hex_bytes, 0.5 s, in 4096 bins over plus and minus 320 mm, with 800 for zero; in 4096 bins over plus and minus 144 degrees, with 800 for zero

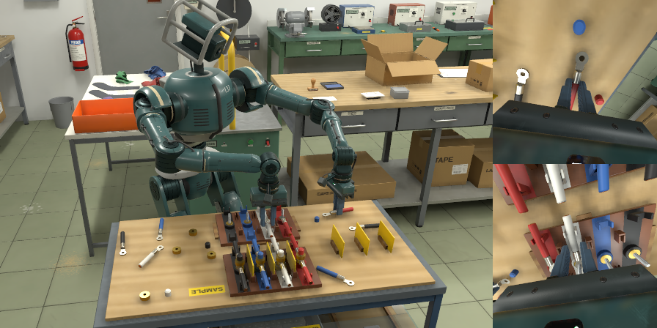R 68 837 1296, -1 100 0, -99 -1 -16, 21. L 321 871 1424, -1 100 -1, -30 1 95, 13. Base. Camera 903, 0 44 90, 100 0 0

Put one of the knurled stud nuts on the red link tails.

94FA1C788801803783A6EA228746E78017FF621ED7800800800
